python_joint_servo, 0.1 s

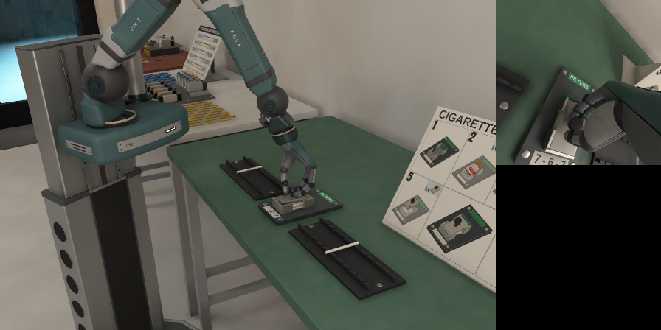R joints -29 37 118 6 -20, 461 223 57, -15 -31 -94, 67 67 -33, 13, tips 15 32 124, 23 62 125, 6 59 125. Torso joints 744. Base. Camera 1107 -672 590, -61 69 -38, 76 64 -6
arm.servo_j([-0.500, 0.644, 2.059, 0.111, -0.343])
arm.gripper.move(0.013)
arm.move_thumb(0.015, 0.032, 0.124)
arm.move_index(0.023, 0.062, 0.125)
arm.move_middle(0.006, 0.059, 0.125)
torso.move(0.744)
base.move(0.000, 0.000, 0.000)

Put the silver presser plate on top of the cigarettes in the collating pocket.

arm.servo_j([-0.504, 0.645, 2.061, 0.107, -0.340])
arm.gripper.move(0.010)
arm.move_thumb(0.015, 0.034, 0.123)
arm.move_index(0.024, 0.061, 0.124)
arm.move_middle(0.006, 0.058, 0.124)
